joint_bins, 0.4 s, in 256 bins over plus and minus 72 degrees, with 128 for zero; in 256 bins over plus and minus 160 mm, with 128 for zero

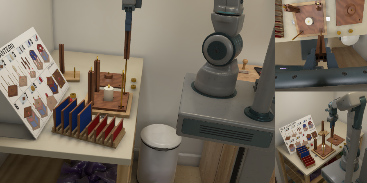R joints 21 2 6 120 -1 58 -23, 416 -99 319, -1 0 -100, 13 -99 0, 22. Torso joints 549. Base. Camera 171 1045 619, 14 -89 -44, -98 -20 8

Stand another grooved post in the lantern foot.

128 129 128 130 128 125 128 1 128 128 128 128
